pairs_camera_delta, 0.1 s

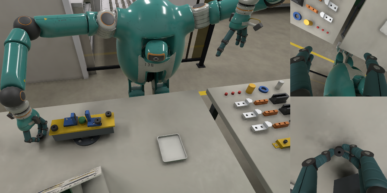R -452 168 783, -1 71 71, 17 -69 70, 16, tips 0 -17 145, 12 16 146, -12 15 146. L 362 -208 782, -2 72 70, -81 40 -43, 126, tips 0 75 145, 12 -74 147, -12 -74 147. Base. Camera 1548, 2 -71 -70

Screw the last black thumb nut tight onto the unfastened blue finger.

R: position x=+0 y=-5 z=-5 grip=-15 thumb thumb_x=+0 thumb_y=+20 thumb_z=-10 index index_x=+0 index_y=-17 index_z=-7 middle middle_x=+0 middle_y=-15 middle_z=-6 | L: position x=+0 y=+0 z=+0 | base forward=+0 left=+0 turn_left=+0.0
